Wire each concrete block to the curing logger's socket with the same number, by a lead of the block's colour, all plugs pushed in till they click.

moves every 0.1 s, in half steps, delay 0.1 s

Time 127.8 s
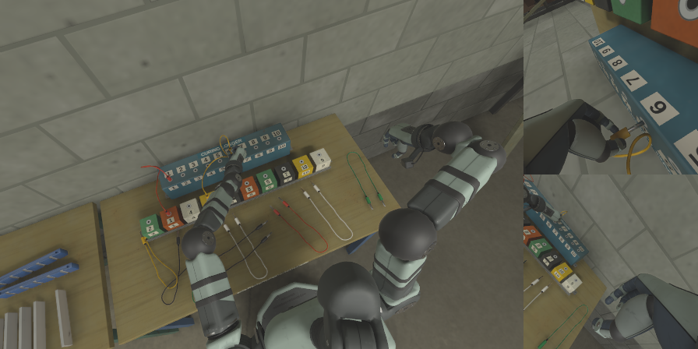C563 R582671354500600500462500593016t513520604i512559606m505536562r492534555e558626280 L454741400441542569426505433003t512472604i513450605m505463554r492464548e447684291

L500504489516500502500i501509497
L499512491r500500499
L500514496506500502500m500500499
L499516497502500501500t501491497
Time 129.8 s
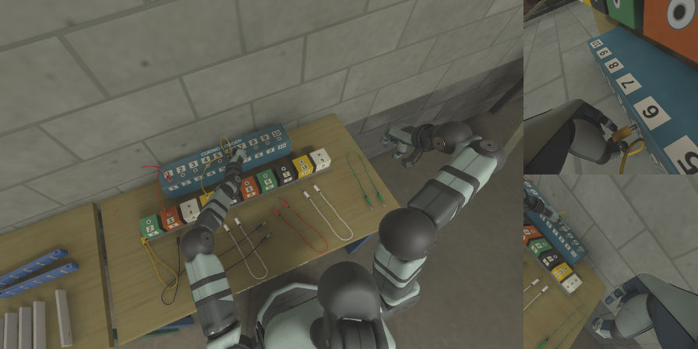C563 R582671354500600500462500593016t513520604i512559606m505536562r492534555e558625280 L454743400443548567426505433010t513477605i513445605m505463562r492466555e447684291

L497476503471500486500i500501500
L497478503473500487500t500498500i500502500
L498486499484500491500t500496500i501505500
Lt500496500i501505500
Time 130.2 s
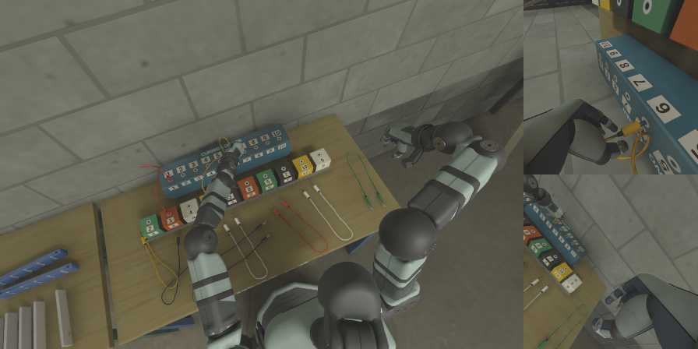C563 R582671354500600501462500593016t513520604i512559606m505536562r492534555e558625280 L454740401448564557426500433007t513475604i513447605m505463562r492466555e450682291

Lt500496500i501505500
Lt500496500i501505500
L499500497t500496500i500505500
Lt500496500i500505500
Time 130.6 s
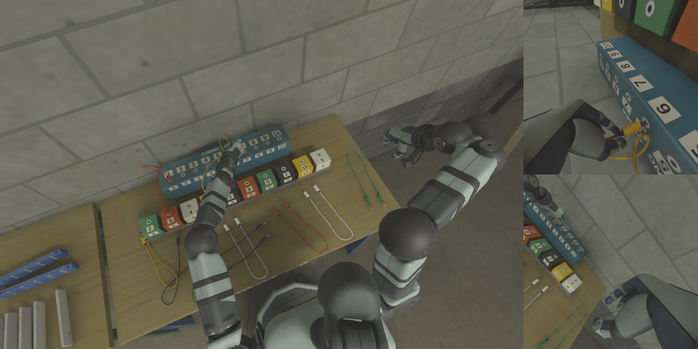C563 R582671354500600501462500593016t513520604i512559606m505536562r492534555e558625280 L454740401448564557426500433000t513470604i514453606m505463562r492466555e450682291

Lt499496500i500505499
L500502496t500498499
L500510496t501492497i502510496m500500499r500500498
L500522494t501489496i502512496m500500497
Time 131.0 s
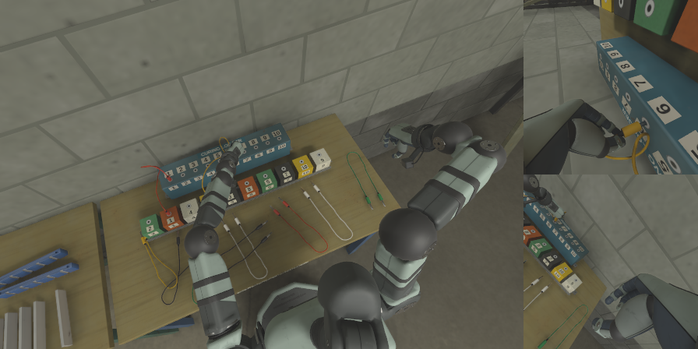C563 R582671354500600501462500593016t513520604i512559606m505536562r492534555e558625280 L454740401448564557426500433000t512469604i514455605m505463562r492466555e450683291

L503530493t501488496r500500497
L505540493t502487496i502513495m500500497
L506550492t503486495i503515493m500500497r500500498
L506560490t504484494i503518492r500500498
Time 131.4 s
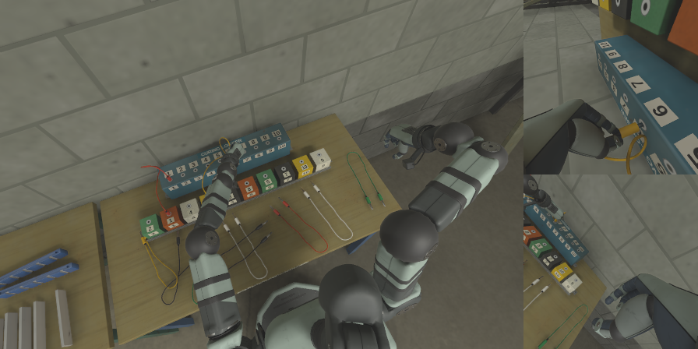C563 R582671353500600501462499593016t513520604i512559606m505536562r492534555e558625280 L454742400448562558427502432000t510467604i514456606m505463558r492466552e450685292

L508560490t505482493i504520491m500500497r500500498
L512554487t505481491i504522489r500500498
L510556487m500500498r500500498
L510554487m500500498r500500498
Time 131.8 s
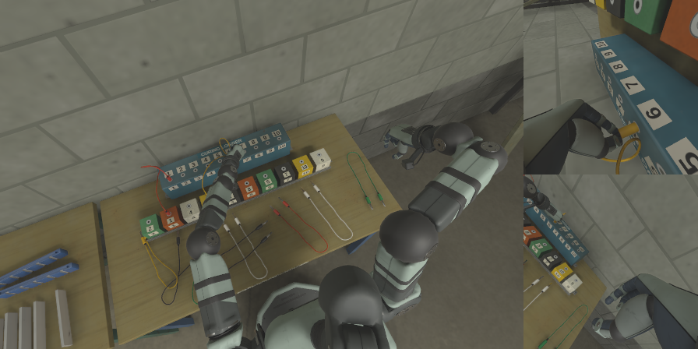C563 R582671353500600501462499593016t513520604i512559606m505536562r492534555e558625280 L453744401447561559427503432000t509466603i514456606m505463556r492466550e450687292

L506540490m500500498r500499498
L498504504500500500500
hold
Lt505481492m500499499r500499499
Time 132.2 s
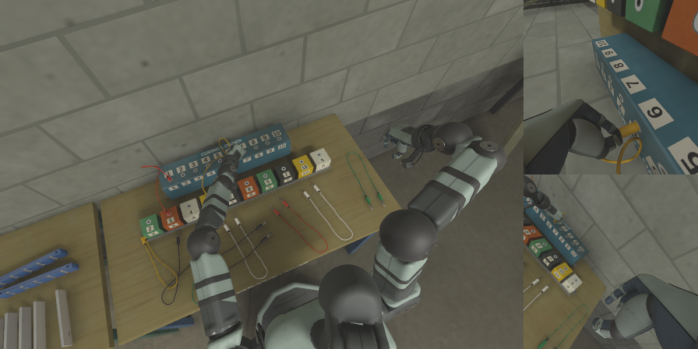C563 R582671354500600500462500593016t513520604i512559606m505536562r492534555e558626280 L453744402447560560427504432000t510464602i515461604m505463554r492465548e450686292

hold
hold
L503506493r500499499
Lt506486494i503514492r500499500
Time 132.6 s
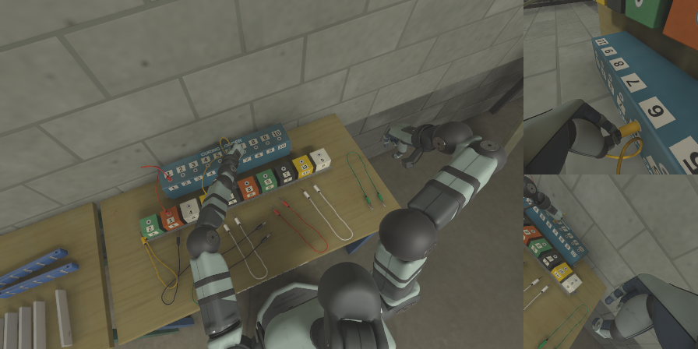C563 R582671354500600500462500593016t513520604i512559606m505536562r492534555e558625280 L453744402447560560427504432000t508462602i515461604m505462553r492464547e450686292

L503504493t506496499i501503498m500501503r500501502
Lt505511502i498488501m500502506r500501505
Lt505517503i498481502m500500507r500502508
Lt505519502i497480501m500500505
L502502496t503514501i498485501m500500502
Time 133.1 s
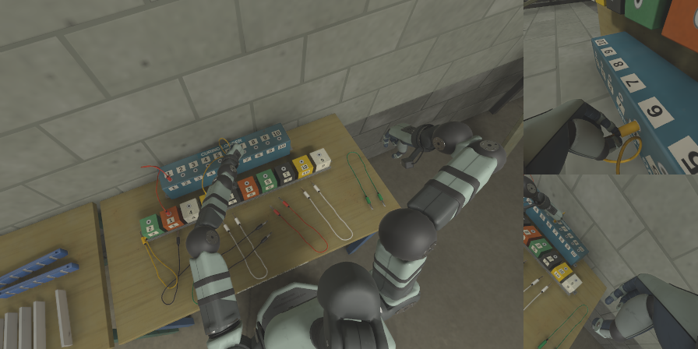C563 R582671354500600501462500593016t513520604i512559606m505536562r492534555e558625280 L453745401447561559427503432005t511473604i513449605m505463559r492466553e450686292

L500494494t501506500i499495500m500500502
L502480484t500501500i500501500
L503466471t499498500i500502500m500500502
L498462456
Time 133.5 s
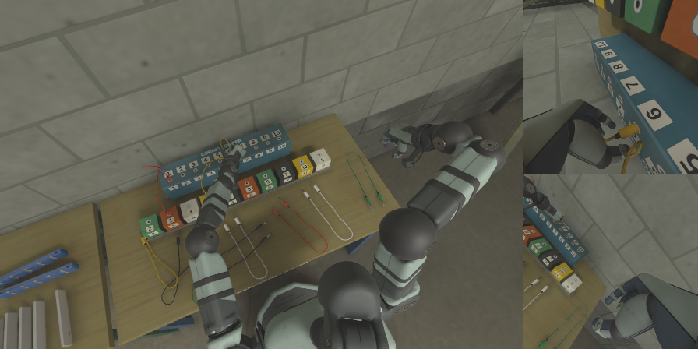C563 R582671354500600500462500593016t513520604i512559606m505536562r492534555e558625280 L454743400447561559427503432018t513482604i512440605m505463561r492466555e448681290

L491460449500498496500t500499500
L484462444497492486500
R499500497 L480464444496486477500
L478468443494482472500e451474461
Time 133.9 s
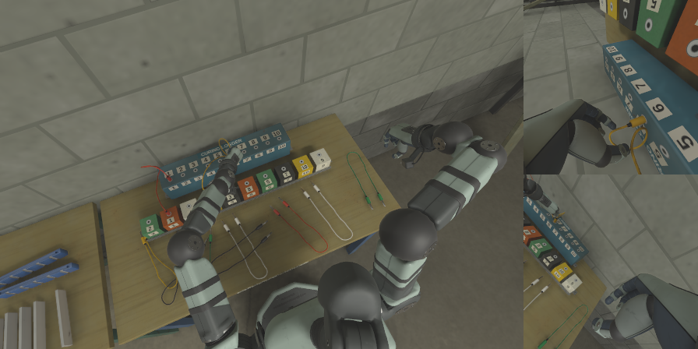C563 R582671354500600500462500593016t513520604i512559606m505536562r492534555e558625280 L451734388450566556431509428016t513481604i512441605m505464562r492466555e439670283

L475470444493480469500
L473472444494478467500
L471474443494478467500
L471476443494478467500
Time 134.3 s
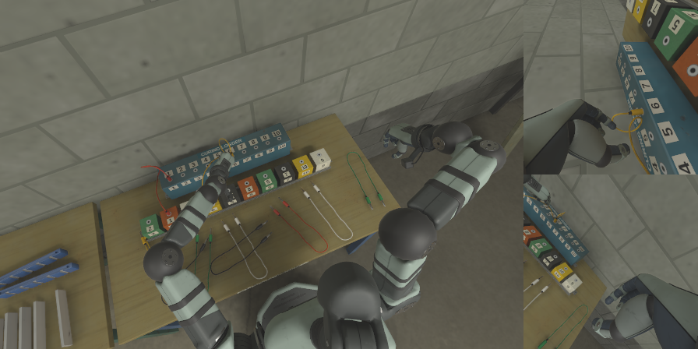C563 R582671354500600500462500593016t513520604i512559606m505536562r492534555e558625280 L447729377457577547444518419016t513481604i512441605m505464562r492466555e429666273

L470476442494480467500
L470476442494480467500
L470478442494480467500
L467480443494478467500
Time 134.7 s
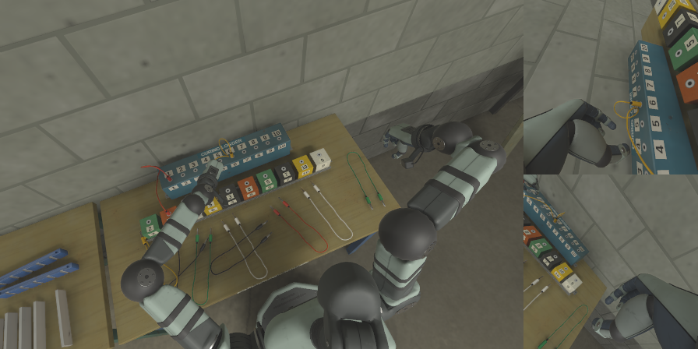C563 R582671354500600500462500593016t513520604i512559606m505536562r492534555e558625280 L441725365471588538463526411016t513481604i512441605m505464562r492466555e420663261

L467480443493478469500e464506446
L467480443493480469500
L467480443496480468500
L467482443496478468500
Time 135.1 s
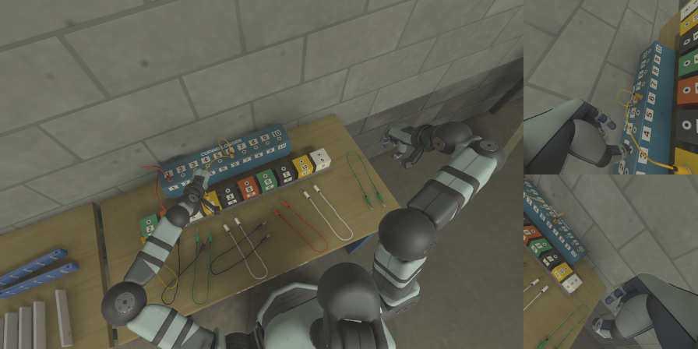C563 R582671354500600500462500593016t513520604i512559606m505536562r492534555e558625280 L434721352489595530486529405016t513481604i512441605m505464562r492466555e413665249

L465484443494478467500
L465484443494480467500
L465484443494480467500
L465484443493480469500
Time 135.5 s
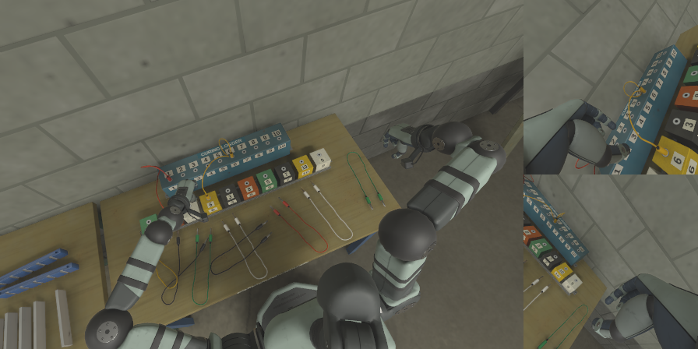C563 R582671354500600501462500593016t513520604i512559606m505536562r492534555e558625280 L428718342506596527506527404016t513481604i512441605m505464562r492466555e407667236

L467486443493480469500
L465486443494478467500
L465486443494478467500
L466486441494480467500
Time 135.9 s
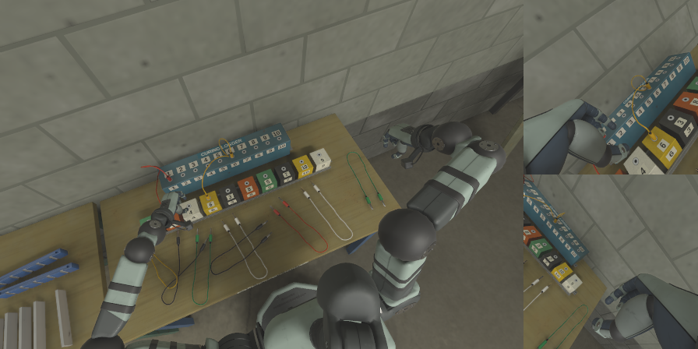C563 R582671354500600501462500593016t513520604i512559606m505536562r492534555e558625280 L421715330524594525526519405016t513481604i512441605m505464562r492466555e404672224

L467486443494480467500
L468488450493480469500
L474490459494480472500
L481494468495482474500
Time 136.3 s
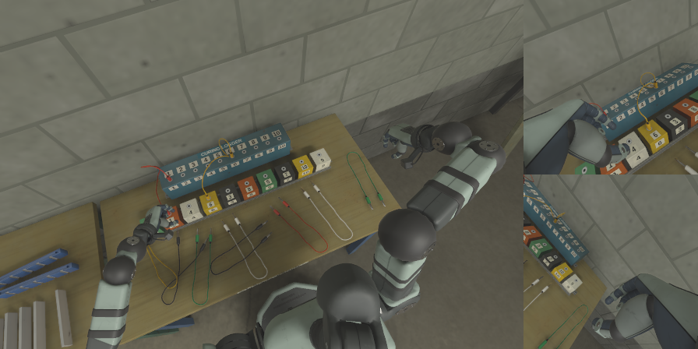C563 R581671354500600501462500593016t513520604i512559606m505536562r492534555e558625280 L413712318543586527545505411016t513481604i512441605m505464562r492466555e403678214

L488496478498488480500
hold
L502496496499498497500
hold
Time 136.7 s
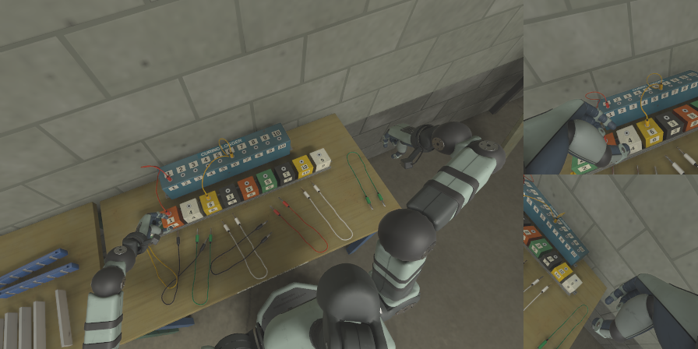C563 R581671354500600501462500593016t513520604i512559606m505536562r492534555e558625280 L412711315550582528550499414016t513481604i512441605m505464562r492466555e403680212

hold
B500502500
B500508500
L501500498 B500519500
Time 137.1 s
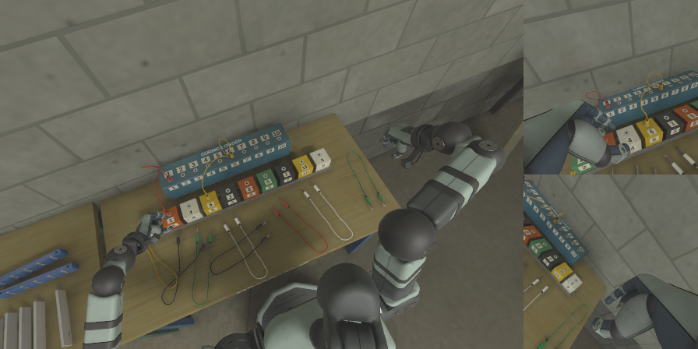C563 R581671354500600500462500593016t513520604i512559606m505536562r492534555e557625280 L412711315550582528551499414016t513481604i512441605m505464562r492466555e402680211

B500531500
B500542500
B500550500
B500556500
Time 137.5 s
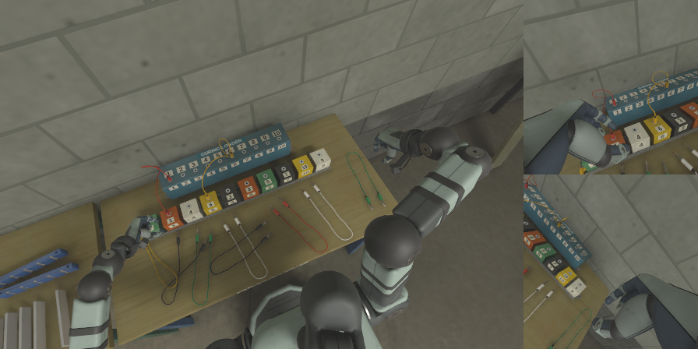C563 R569671348500600500462500593016t513520604i512559606m505536562r492534555e542625273 L399711310549582528551499414016t513481604i512441605m505464562r492466555e387680205

B500560500
B500559499
B500557499
B500553500
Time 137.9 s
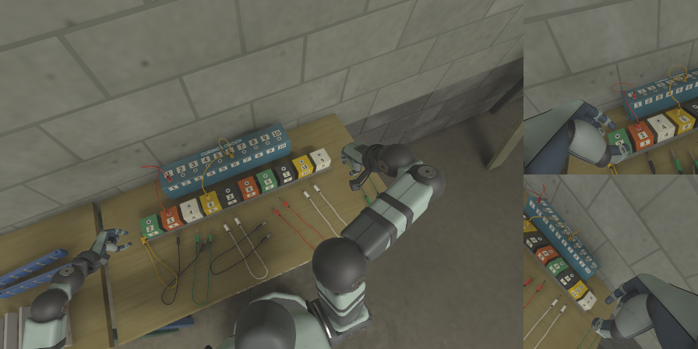C563 R545671339501600501462500593016t513520604i512559606m505536562r492534555e519625264 L375712300550582528550499414016t513481604i512441605m505464562r492466555e364680196

B500548500
B500540500
B501530500
B501519500
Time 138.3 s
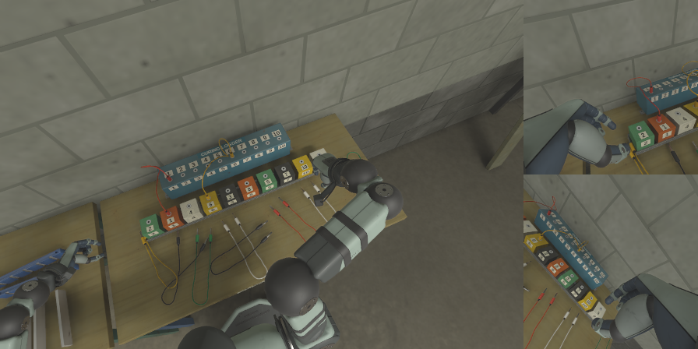C563 R525671331501600501462500593016t513520604i512559606m505536562r492534555e503625258 L356712292550582528551499414016t513481604i512441605m505464562r492466555e347680190

hold
hold
hold
hold
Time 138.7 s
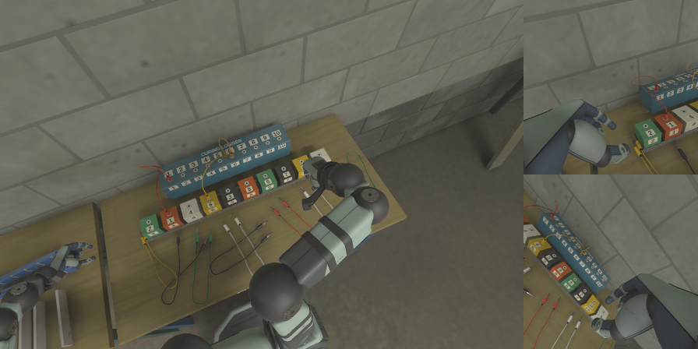C563 R525671331500600500463500593016t513520604i512559606m505536562r492534555e502625257 L355711293550582528550499414016t513481604i512441605m505464562r492466555e346680189

hold
hold
hold
hold
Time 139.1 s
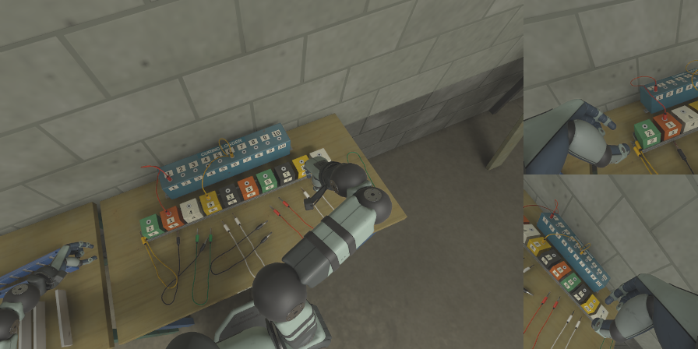C563 R524671330500600501462500593016t513520604i512559606m505536562r492534555e501625257 L354712292550582528550499414016t513481604i512441605m505464562r492466555e346680189

hold
hold
R503506508500504504500
R504520528501516513500
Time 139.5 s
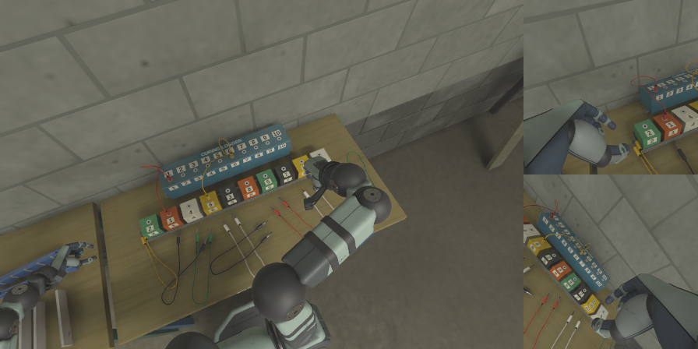C563 R525671331500600501463499593016t513520604i512559606m505536562r492534555e501625257 L355711292550582528550499414016t513481604i512441605m505464562r492466555e346680189

R509540553502530527500e520504530
R516564578504544538500e531506541
R527586593505556545500e539512553
R539608596504568549500e543520563
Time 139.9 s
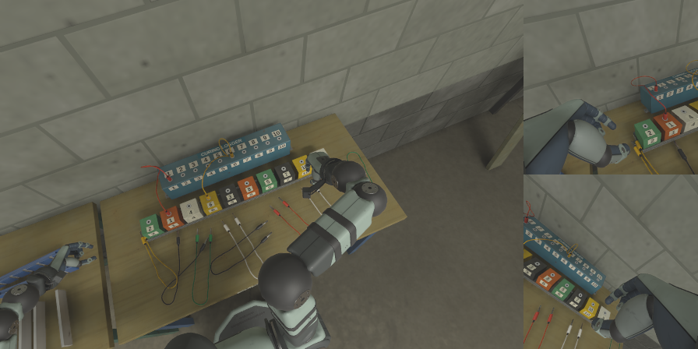C563 R526683347475597507493492599016t513520604i512559606m505536562r492534555e507627266 L355712292550582528550499414016t513481604i512441605m505464562r492466555e346680189

R550626590504576549500e548526567
R559640572506580543500e553532567
R566648551506580537500e555538566
R567646525507576531500e552542562
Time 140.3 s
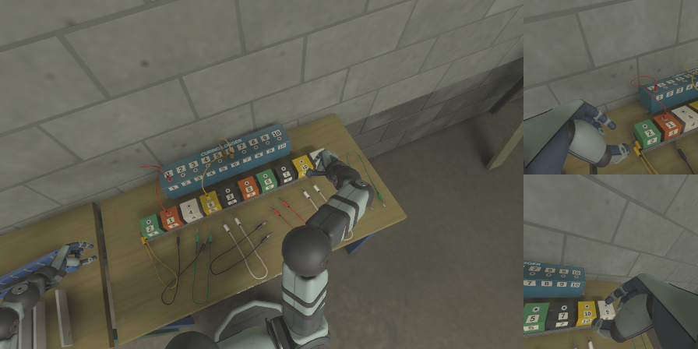C563 R535707362456586526543494590016t513520604i512559606m505536562r492534555e519633279 L355712292550582528550499414016t513481604i512441605m505464562r492466555e346680189

R561632503508568523500e549544555
R553612487509556515500e544542546
R539588479507542509500e537538537
R529564477507530505500e525530528
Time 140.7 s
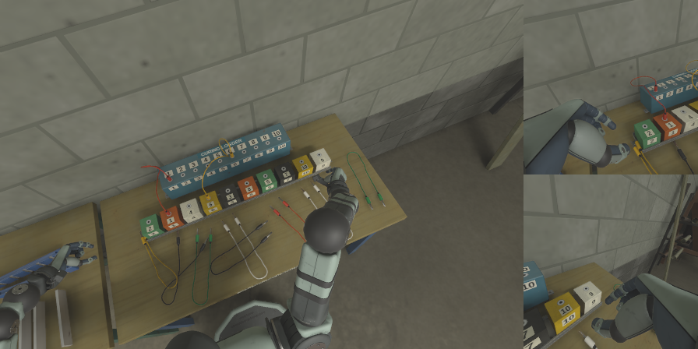C563 R548735363461576552580500560016t513520604i512559606m505536562r492534555e529642289 L355711292550582528550499414016t513481604i512441605m505464562r492466555e346680189

R518540482506520502500e517522518
R508518490502510501500e507510509
hold
R501498498500500500500
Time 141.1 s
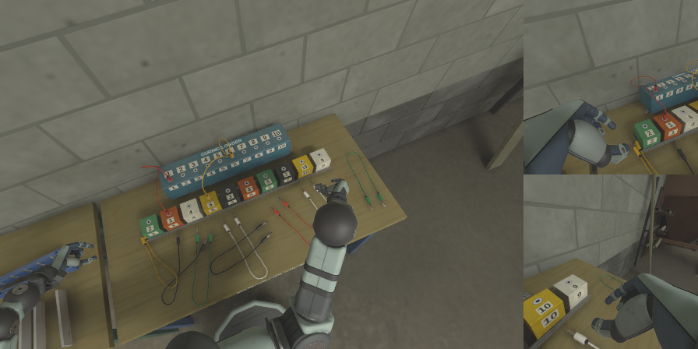C563 R551740362465574557585500553016t513520604i512559606m505536562r492534555e531644291 L355711292550582528550499414016t513481604i512441605m505464562r492466555e346680189

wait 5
R503500499
hold
hold
hold
R502516494
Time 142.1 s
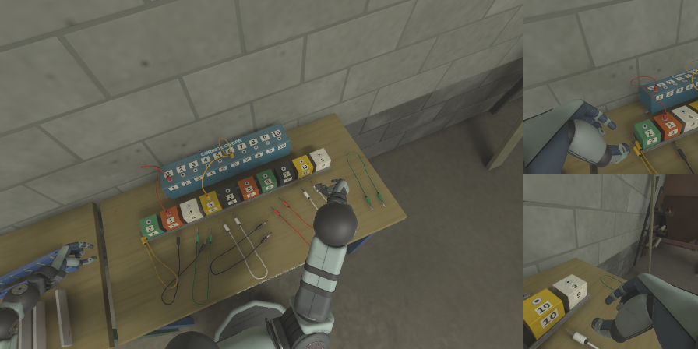C563 R551741362465574557585500553016t513520604i512559606m505536562r492534555e531645291 L355711292550582528550499414016t513481604i512441605m505464562r492466555e346680189

R505538493
R505564493
R505580493
R504586495
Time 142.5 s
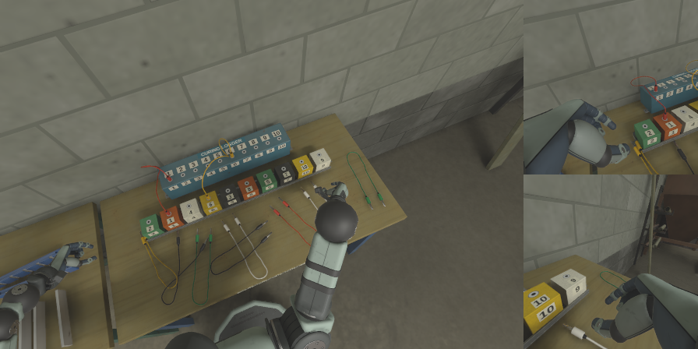C563 R551753361465575557585500553016t513520604i512559606m505536562r492534555e535653298 L355711292550582528550499414016t513481604i512441605m505464562r492466555e346680189

R502580501
R498564504
R496546505
R497522503
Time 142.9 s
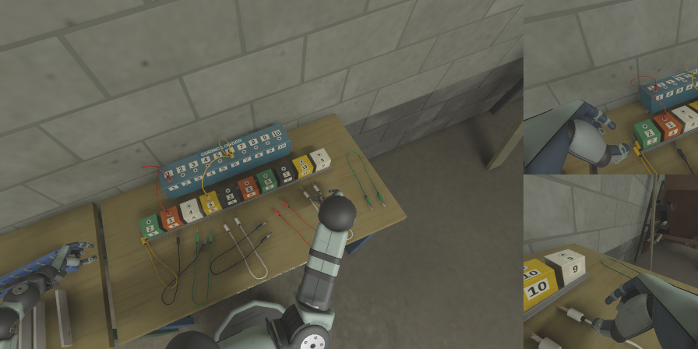C563 R551766361465574557585500553016t513520604i512559606m505536562r492534555e537665304 L355711293550582528550499414016t513481604i512441605m505464562r492466555e346680189

hold
hold
hold
R491506516
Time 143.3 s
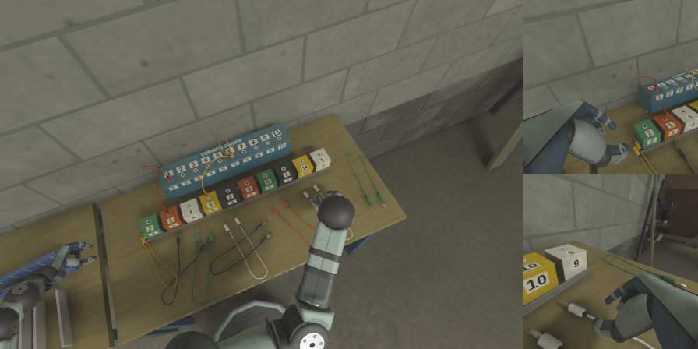C563 R551768362465574557585500553016t513520604i512559606m505536562r492534555e537666304 L355711292550582528550499414016t513481604i512441605m505464562r492466555e346680189

R482514534
R479520541
R480526537
R486530529
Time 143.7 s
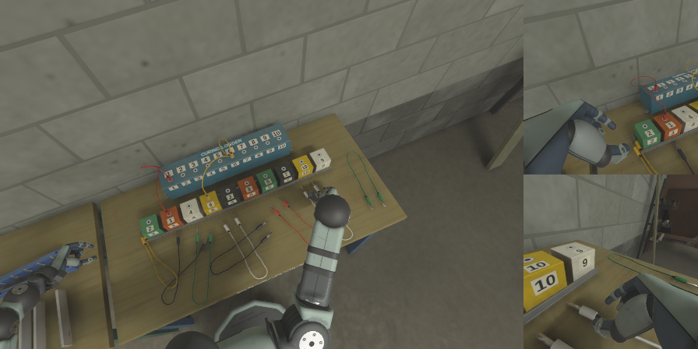C563 R547772370465574557585500553016t513520604i512559606m505536562r492534555e535671307 L355712293550582528550499414016t513481604i512441605m505464562r492466555e346680189

R491532518
R496526509
R498520504
R498516499i500501500
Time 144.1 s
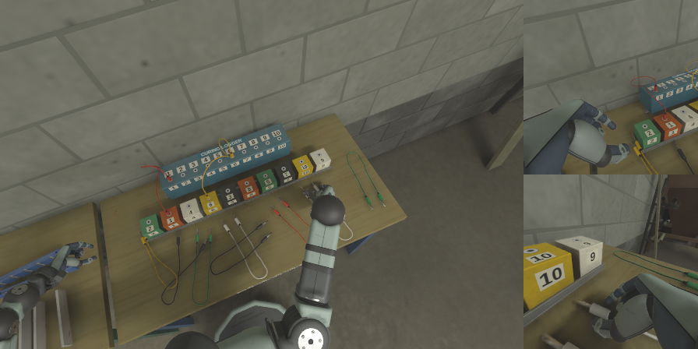C563 R546776373465574558585499553015t514520604i513558605m505536562r492534555e534677309 L355711292550582528550499414016t513481604i512441605m505464562r492466555e346680189

hold
Ri499501500
Rt498500501
Ri499500500
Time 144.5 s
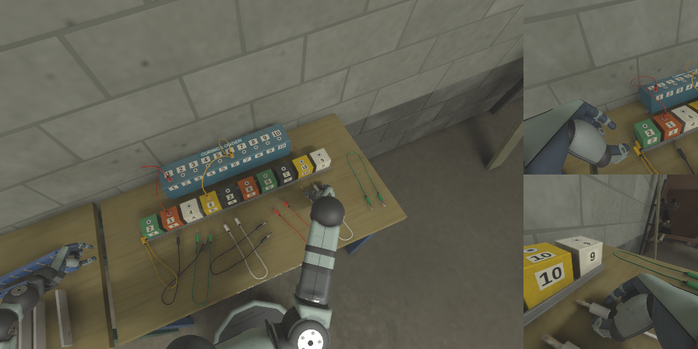C563 R545777373465574558585499553014t515520605i513558605m505536562r492534555e534677309 L355711292550582528550499414016t513481604i512441605m505464562r492466555e346680189

R498508499t498504500i499497500
R498502499t498505500
Rt498506500
Ri500495500
Rt499505500
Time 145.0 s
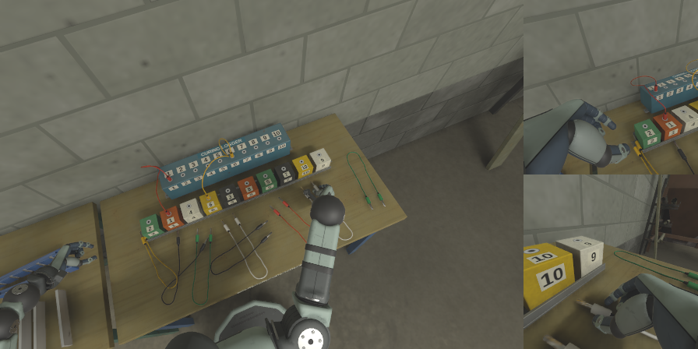C563 R545776373465574557585499553009t514525605i513556605m505536562r492534555e534676309 L355712292550582528550499414016t513481604i512441605m505464562r492466555e346680189

Rt499506500i500495500
Rt499506500i500494500
Rt498506500i500494500
hold
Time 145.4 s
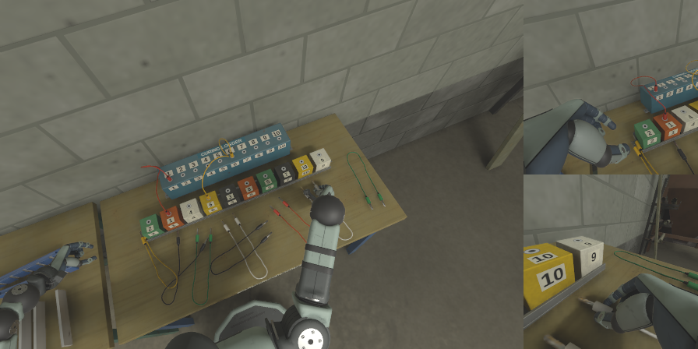C563 R545776373465574557585499553003t514529606i513553606m505536562r492534555e534676309 L355711292550582528550499414016t513481604i512441605m505464562r492466555e346680189

Rt500507497i501493497
Rt500512495i502488495m500500498r500500498
Rt501517493i503484493m500500497
Ri502485495r500500497
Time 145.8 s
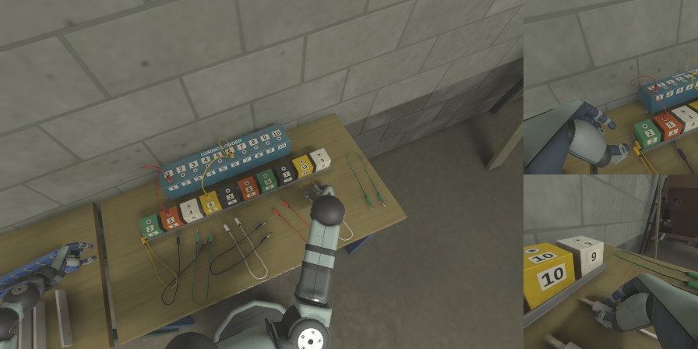C563 R545776373465574557585500553001t514530605i514551605m505537561r492534554e534676309 L355711292550582528550499414016t513481604i512441605m505464562r492466555e346680189

Rt500516494m500500497
R502498494m500500497r500500498
R503494493
R503486488m500500497r500500498
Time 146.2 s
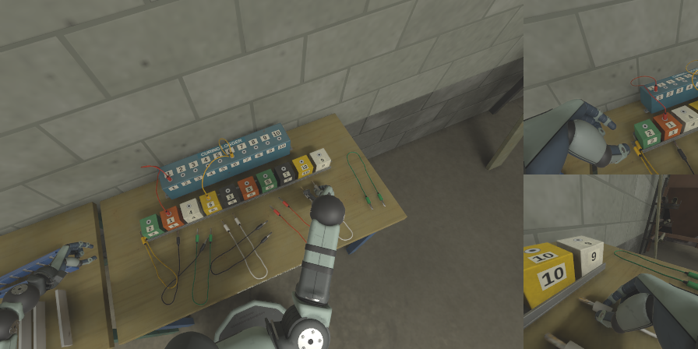C563 R545776372465574557585500553001t513531605i513552606m505537557r492534552e534676309 L355712293550582528550499414016t513481604i512441605m505464562r492466555e346680189

R503478486t501511496i502489496r500500498
R503472482t500507498i501493498m500500498r500500498
R502468479m500500498r500500498e493470491
R502462479497494490500m500501499r500501498e485464489
